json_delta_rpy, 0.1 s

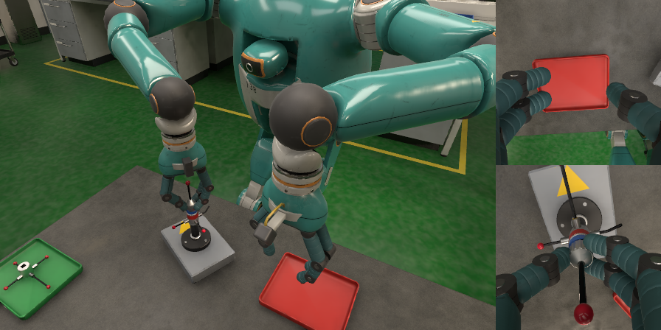R 503 57 152, 0 1 -100, -89 45 1, 8, tips 0 -13 145, 12 12 146, -12 11 146. L 546 318 216, 1 0 -100, 0 -100 0, 47, tips 0 33 146, 12 -31 147, -12 -31 147. Base. Camera 826 458 613, -64 -49 -59, -61 80 -1

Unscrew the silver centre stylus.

{"right": {"position": {"x": -0.2, "y": 1.4, "z": 0.1}, "rotation": {"roll": 0.1, "pitch": 0.0, "yaw": 11.5}, "grip": 0.00}}
